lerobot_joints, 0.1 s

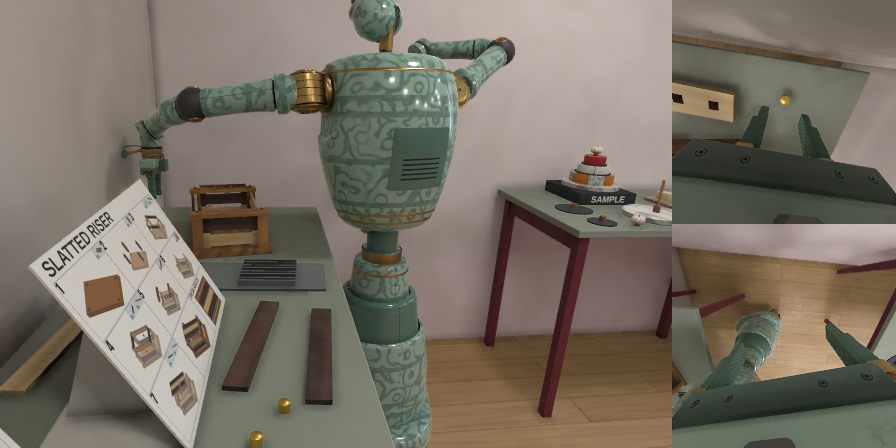R joints 166 63 -147 119 -96 106 -172, 362 -343 372, 0 -1 -100, -1 -100 1, 110. L joints 79 67 -96 53 122 -83 76, 449 614 89, -1 0 -100, 92 -40 -1, 42. Torso joints 378. Base. Camera -1149 740 485, 85 -43 -31, -44 -90 4
{"right_j1.pos": 166.1, "right_j2.pos": 62.6, "right_j3.pos": -146.5, "right_j4.pos": 119.2, "right_j5.pos": -95.7, "right_j6.pos": 106.4, "right_j7.pos": -172.2, "right_grip.pos": 100, "left_j1.pos": 79.2, "left_j2.pos": 66.8, "left_j3.pos": -96.1, "left_j4.pos": 52.9, "left_j5.pos": 121.9, "left_j6.pos": -83.3, "left_j7.pos": 75.6, "left_grip.pos": 38, "t1.pos": 378.3, "forward.pos": 0.0, "left.pos": 0.0, "turn_left.pos": 0.0}

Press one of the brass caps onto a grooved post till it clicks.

{"right_j1.pos": 166.1, "right_j2.pos": 62.5, "right_j3.pos": -146.6, "right_j4.pos": 119.2, "right_j5.pos": -95.7, "right_j6.pos": 106.4, "right_j7.pos": -172.2, "right_grip.pos": 100, "left_j1.pos": 77.8, "left_j2.pos": 66.2, "left_j3.pos": -96.1, "left_j4.pos": 52.3, "left_j5.pos": 121.1, "left_j6.pos": -81.2, "left_j7.pos": 74.8, "left_grip.pos": 38, "t1.pos": 378.3, "forward.pos": 0.0, "left.pos": 0.0, "turn_left.pos": 0.0}
